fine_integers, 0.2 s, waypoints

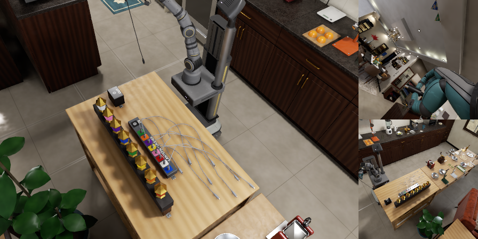R 441 -255 582, 63 -43 -64, 53 -36 77, 4, tips 15 25 90, 16 45 91, 6 38 53. Base. Camera 1052 1144 1444, -38 -47 -80, -82 57 5
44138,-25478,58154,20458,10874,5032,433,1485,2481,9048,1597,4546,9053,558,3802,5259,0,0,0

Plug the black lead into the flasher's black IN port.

44141,-25498,58143,20466,10875,5029,0,1438,2672,8899,1732,4010,8701,558,3806,5252,274,5687,15
